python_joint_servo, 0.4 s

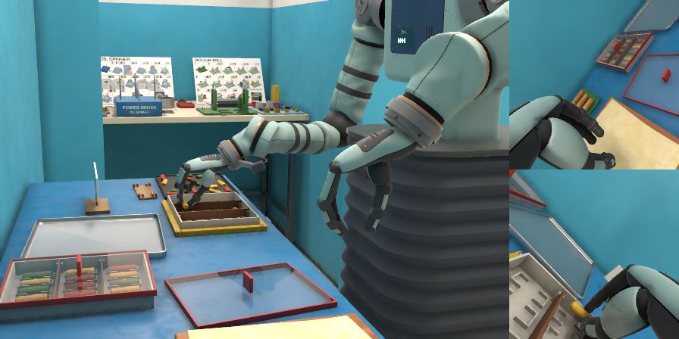R joints 10 15 -29 100 -6 -60 63, 492 -139 839, 37 0 -93, 93 -3 37, 1, tips 12 29 104, 13 50 106, 6 36 61. L joints 14 103 -41 117 71 -27 42, 387 431 963, 0 0 -100, -98 17 0, 22, tips 13 -22 105, 17 -56 105, 3 -57 105. Torso joints 325. Base. Camera 673 1021 1166, -26 -94 -22, -96 26 2
right.servo_j([0.177, 0.258, -0.504, 1.738, -0.106, -1.054, 1.106])
right.gripper.move(0.001)
right.move_thumb(0.012, 0.029, 0.104)
right.move_index(0.013, 0.050, 0.106)
right.move_middle(0.006, 0.036, 0.061)
left.servo_j([0.247, 1.792, -0.722, 2.037, 1.239, -0.467, 0.728])
left.gripper.move(0.022)
left.move_thumb(0.013, -0.022, 0.105)
left.move_index(0.017, -0.056, 0.105)
left.move_middle(0.003, -0.057, 0.105)
torso.move(0.325)
base.move(0.000, 0.000, 0.000)

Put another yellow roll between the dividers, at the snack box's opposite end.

right.servo_j([0.178, 0.247, -0.513, 1.681, -0.152, -1.001, 1.123])
right.gripper.move(0.000)
right.move_thumb(0.012, 0.031, 0.104)
right.move_index(0.013, 0.048, 0.105)
right.move_middle(0.006, 0.037, 0.062)
left.servo_j([0.246, 1.792, -0.722, 2.037, 1.239, -0.465, 0.727])
left.move_index(0.017, -0.056, 0.106)
